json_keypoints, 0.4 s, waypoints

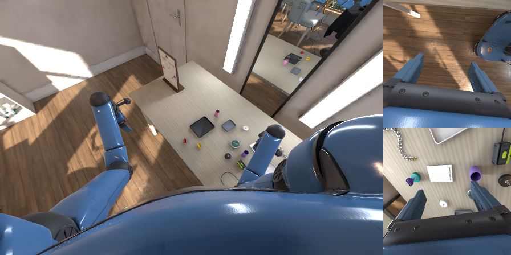R 335 -499 168, 11 -22 -97, -28 93 -24, 94. L 583 273 270, 9 -6 -99, -93 -37 -6, 94. Base. Camera 96 -14 940, 49 -10 -86, -20 -98 0
{"right": {"points": [321.7, -473.2, 284.0, 351.7, -552.3, 181.6, 319.2, -446.6, 153.9]}, "left": {"points": [572.0, 279.6, 389.5, 530.0, 251.5, 266.7, 635.7, 293.5, 273.8]}, "base": [0.0, 0.0, 0.000]}

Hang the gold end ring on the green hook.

{"right": {"points": [305.4, -543.8, 266.3, 297.0, -629.7, 165.3, 340.5, -527.6, 139.2]}, "left": {"points": [571.9, 279.5, 389.5, 529.9, 251.4, 266.6, 635.7, 293.5, 273.8]}, "base": [-0.1, 0.2, 0.000]}
